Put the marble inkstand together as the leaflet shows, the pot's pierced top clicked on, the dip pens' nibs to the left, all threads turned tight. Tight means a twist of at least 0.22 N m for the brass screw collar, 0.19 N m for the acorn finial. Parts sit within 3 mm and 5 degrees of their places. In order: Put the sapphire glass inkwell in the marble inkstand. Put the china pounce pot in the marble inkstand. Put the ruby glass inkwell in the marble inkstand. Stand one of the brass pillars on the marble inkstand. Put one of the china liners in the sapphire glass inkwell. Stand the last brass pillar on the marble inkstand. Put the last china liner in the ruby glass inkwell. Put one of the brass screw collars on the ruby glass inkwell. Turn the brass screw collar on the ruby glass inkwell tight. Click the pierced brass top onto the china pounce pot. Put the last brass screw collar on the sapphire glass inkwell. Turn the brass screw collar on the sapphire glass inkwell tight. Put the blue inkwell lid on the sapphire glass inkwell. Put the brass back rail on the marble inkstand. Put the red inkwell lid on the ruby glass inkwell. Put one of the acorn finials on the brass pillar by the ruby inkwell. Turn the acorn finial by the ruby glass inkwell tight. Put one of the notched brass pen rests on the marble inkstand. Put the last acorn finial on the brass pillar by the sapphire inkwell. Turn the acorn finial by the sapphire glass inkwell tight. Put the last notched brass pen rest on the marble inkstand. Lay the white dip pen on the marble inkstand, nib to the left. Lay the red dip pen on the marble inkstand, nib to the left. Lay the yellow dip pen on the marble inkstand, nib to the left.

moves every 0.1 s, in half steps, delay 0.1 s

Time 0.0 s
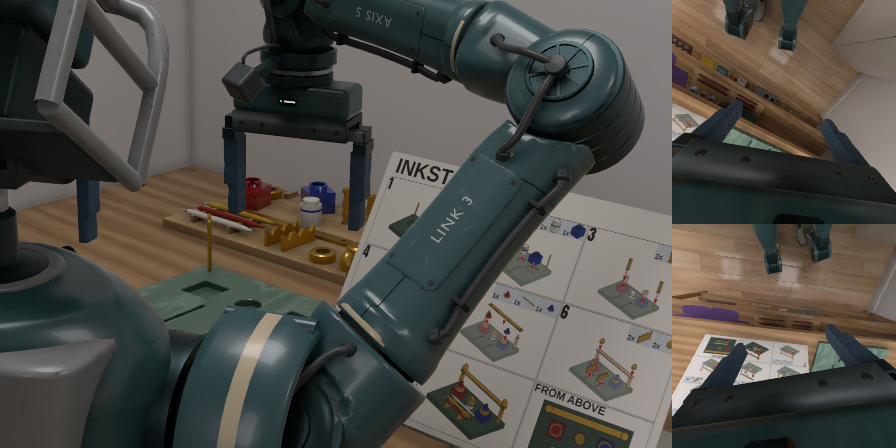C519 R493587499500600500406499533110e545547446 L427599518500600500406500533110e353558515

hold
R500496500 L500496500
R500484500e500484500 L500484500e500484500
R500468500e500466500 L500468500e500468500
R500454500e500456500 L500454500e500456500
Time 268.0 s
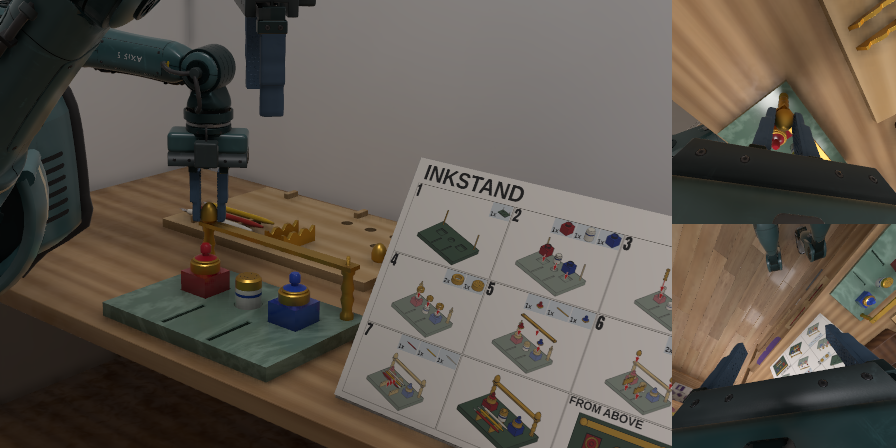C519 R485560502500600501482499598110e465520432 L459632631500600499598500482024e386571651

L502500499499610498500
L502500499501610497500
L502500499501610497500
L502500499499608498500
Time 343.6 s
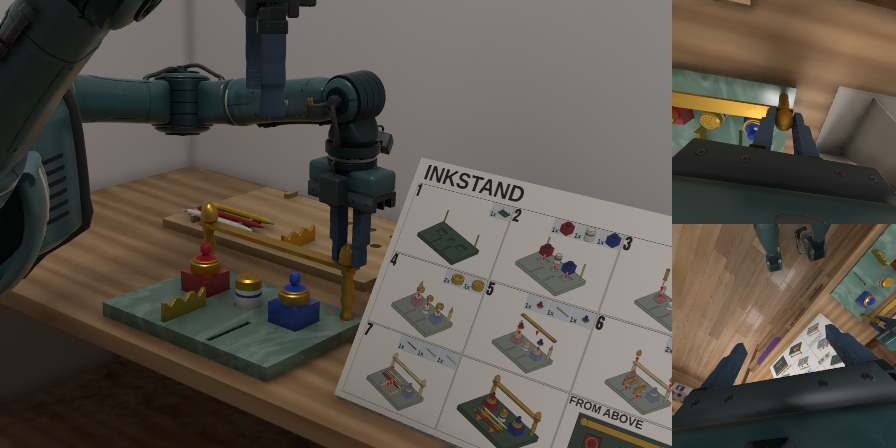C519 R485560502500600501482499598110e465521432 L508632590500600500569500428024e449591635

L498500501500524500500
L498500501501524502500
L498500501501524502500
L498500501500524500500
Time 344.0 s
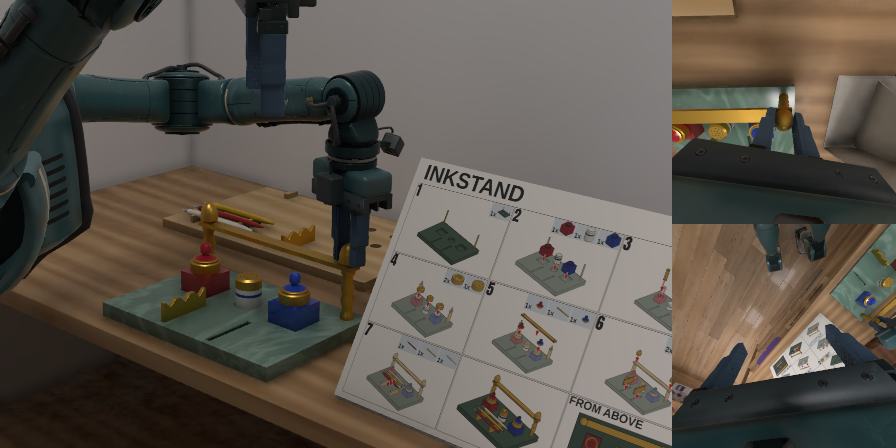C519 R485560502500600501482499598110e465521432 L508632590500600500557500418024e449591635

L498500501500524500500
L498500501500522500500
L498500501500522500500
L499500503500522500500
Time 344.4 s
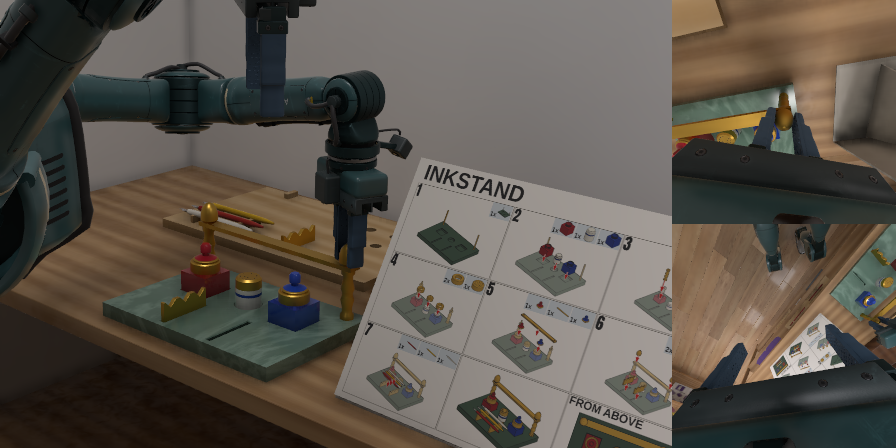C519 R485560502500600501482499598110e465521432 L508632590500600499544499410024e449591635

L499500503501520502500
L499500503501512502500
hold
hold
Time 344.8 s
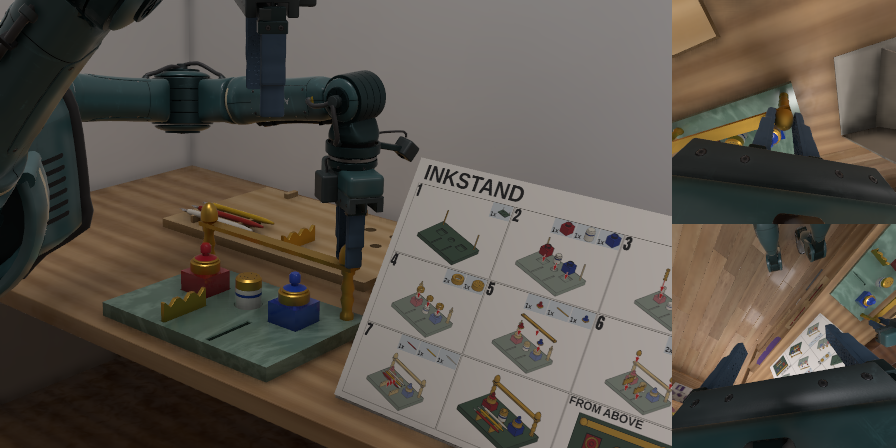C519 R485560502500600501482499598110e465521432 L508632590500600499533500405024e449590635

L499500503500520500500
L499500503500542500500
L499500503500552500500
L499500503500552500500
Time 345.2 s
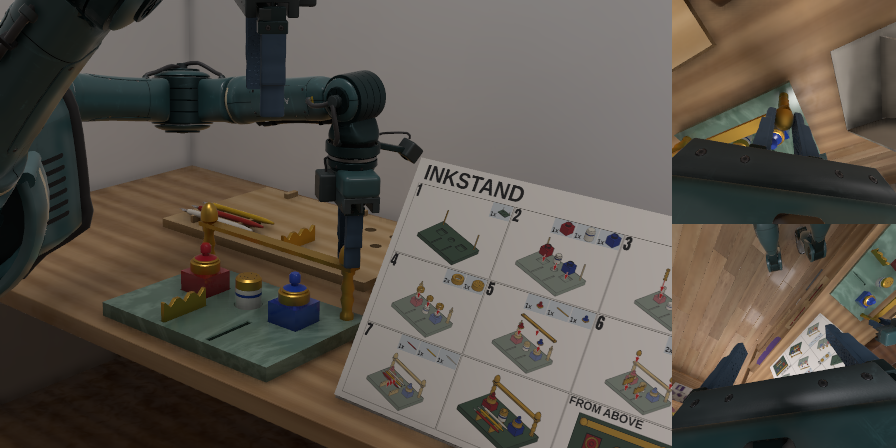C519 R485560502500600501482499598110e465521432 L508632590500600499515499401024e449590635

L499500503500554500500
L499500503500552500500
L501500502500542500500
L501500502500528500500
